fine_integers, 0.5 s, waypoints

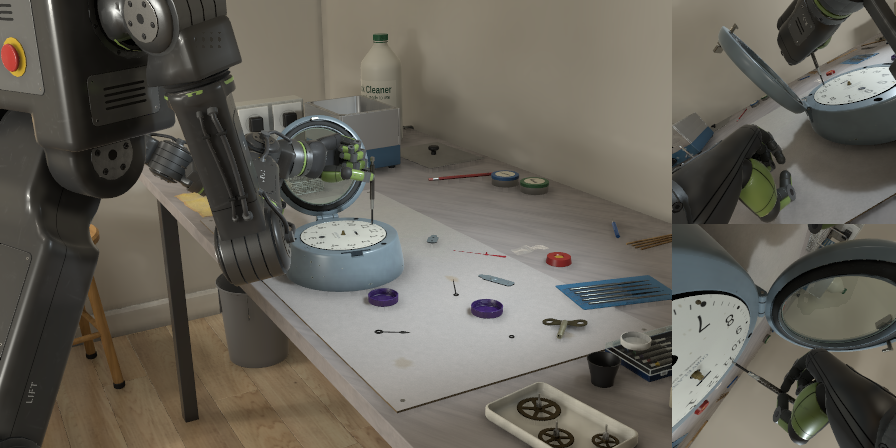R 506 -171 151, 52 -83 -20, 83 54 -9, 0, tips 18 36 107, 19 52 107, 7 45 63, -10 43 56, -22 42 51. L 449 45 25, 16 -34 -93, -83 47 -31, 3, tips 17 -34 107, 18 -60 107, 6 -43 74, -10 -40 66, -21 -39 59. Base. Camera -638 -989 554, 74 59 -33, 61 -79 -4
50578,-17111,15130,8173,16498,-7890,0,1761,3592,10684,1914,5197,10733,668,4549,6256,-1018,4289,5620,-2190,4189,5117,44857,4470,2470,14900,-26660,5913,267,1742,-3388,10662,1829,-5972,10739,610,-4337,7416,-1002,-4019,6619,-2141,-3928,5942,0,0,0

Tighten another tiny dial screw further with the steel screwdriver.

50455,-17226,14833,8294,16482,-7997,0,1967,4993,9983,2317,3698,9515,667,4555,6255,-1066,4248,5565,-2121,4099,5194,44875,4487,2484,14902,-26663,5918,289,1731,-3370,10672,1816,-5985,10745,597,-4328,7343,-1005,-4022,6624,-2110,-3931,5949,5,0,-1
